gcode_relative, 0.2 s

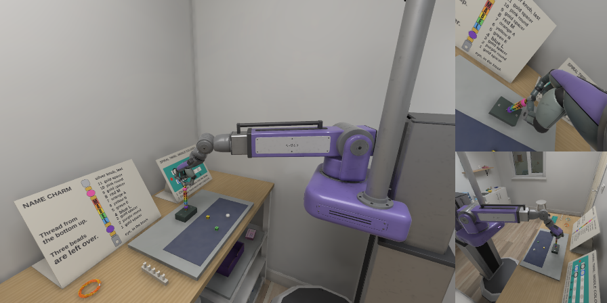R 636 230 970, -2 1 -100, 100 3 -2, 0, tips 18 35 104, 19 60 104, 7 32 70, -8 29 65, -16 31 56. Camera 37 866 1398, 49 -82 -30, -86 -51 0

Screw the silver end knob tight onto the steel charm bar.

G91 G1 X-1.1 Y0.5 Z0.3 A0.1 B-0.2 C-23.2 S0.0
